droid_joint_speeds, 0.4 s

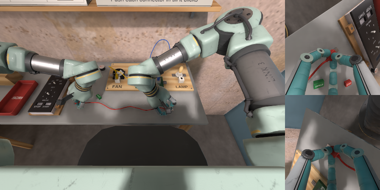R joints 100 8 -114 117 -120 118 160, 353 -118 47, -4 -54 -84, 6 84 -54, 9, tips 0 -9 145, 13 5 145, -14 5 145. L joints 99 42 -116 129 -148 128 127, 390 313 48, 4 54 -84, 5 84 54, 6, tips 0 5 143, 14 -5 146, -13 -5 146. Torso joints 339. Base. Head 0 54. Camera 99 2 513, 58 0 -82, 0 -100 0

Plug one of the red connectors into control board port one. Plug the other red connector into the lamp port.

[0.03, 0.74, 0.28, 0.20, 0.00, -0.42, -0.31, 0.88, 0.000, 0.008, -0.008, -0.008, -0.003, -0.010, 0.010, -0.005, -0.010, -0.20, 0.05, 0.67, -0.20, 0.51, -0.34, 0.00, 0.96, 0.000, -0.005, -0.003, -0.011, 0.003, -0.008, 0.010, 0.003, -0.010, 0.000, 0.000, 0.000, 0.000, 0.00, 0.00]
